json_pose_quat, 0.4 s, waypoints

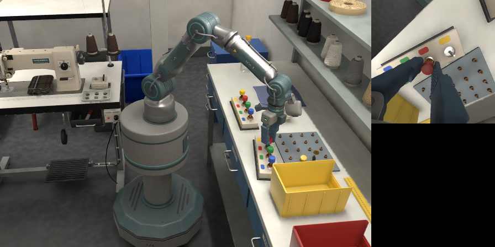R 549 -267 80, -1 0 -100, 65 76 0, 23. Camera 357 -1580 1025, -10 82 -56, 99 12 0
{"arm": {"position": [0.549, -0.267, 0.080], "rotation": [0.004, -0.347, -0.938, 0.000], "gripper": 0.023}}

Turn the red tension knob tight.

{"arm": {"position": [0.553, -0.278, 0.080], "rotation": [0.001, -0.739, -0.674, 0.002], "gripper": 0.014}}
